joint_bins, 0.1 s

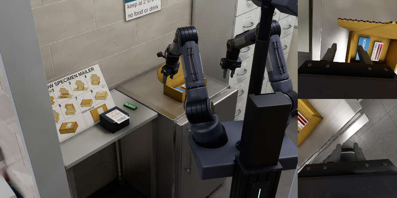R joints -38 43 -33 90 -1 45 13, 545 -105 142, 20 0 -98, -1 -100 0, 34. L joints -20 37 -29 90 -13 38 46, 575 253 135, 29 10 -95, 64 -76 11, 57. Torso joints 550. Base. Camera -1181 581 1122, 84 -10 -53, -13 -99 -2

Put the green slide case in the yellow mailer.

128 128 128 128 128 128 128 78 140 122 131 127 133 134 116 133 128 128 128 128
